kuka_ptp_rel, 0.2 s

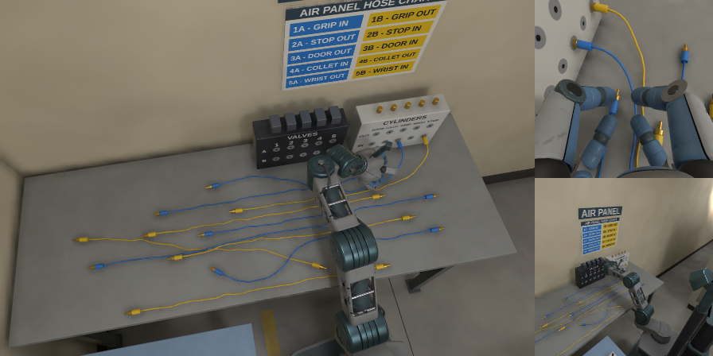R joints -14 17 30 73 71 42 153, 633 -227 77, 6 -70 -71, -74 45 -50, 32, tips 0 -26 157, 25 0 157, 0 25 157, -26 0 157. Torso joints 382. Base. Camera 176 332 1226, 43 -16 -89, -33 -94 1

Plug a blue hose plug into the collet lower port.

PTP_REL {A1 2.08, A2 -1.47, A3 4.26, A4 -5.44, A5 0.80, A6 -1.04, A7 -1.87}
GRIP(32.2)
